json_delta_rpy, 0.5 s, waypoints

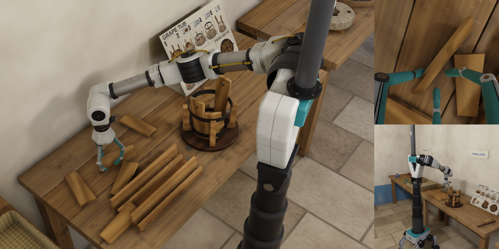R 636 -1 37, -1 0 -100, -92 40 1, 40, tips 0 -28 200, 22 13 199, -22 13 199. Base. Camera -142 960 1459, 30 -64 -71, -91 -42 0

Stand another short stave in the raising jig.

{"arm": {"position": {"x": 5.0, "y": 11.9, "z": -0.5}, "rotation": {"roll": -0.3, "pitch": -0.6, "yaw": -0.4}, "thumb": {"thumb_x": 0.0, "thumb_y": -0.3, "thumb_z": -0.3}, "index": {"index_x": 0.4, "index_y": 0.4, "index_z": -0.2}, "middle": {"middle_x": 0.0, "middle_y": 0.3, "middle_z": 0.1}}, "base": {"forward": 0.1, "left": -0.2, "turn_left": 0.1}}
